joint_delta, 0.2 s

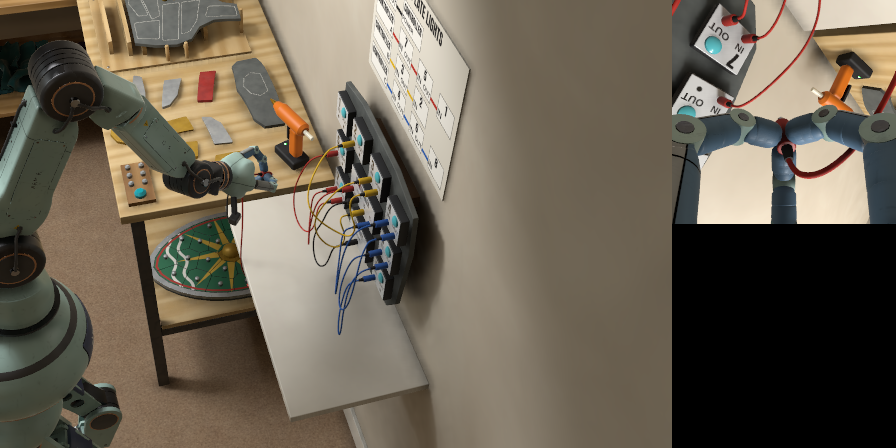R joints -8 15 133 -33 -32 -76, 517 149 1058, 73 41 -55, -51 86 -4, 7, tips 0 -11 131, 11 4 132, -11 6 133. Torso joints 304. Base. Camera 168 -1186 2425, 24 63 -74, 95 -31 5

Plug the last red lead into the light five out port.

R472588498729305304497t500515489i477489479m523487479 B500500500
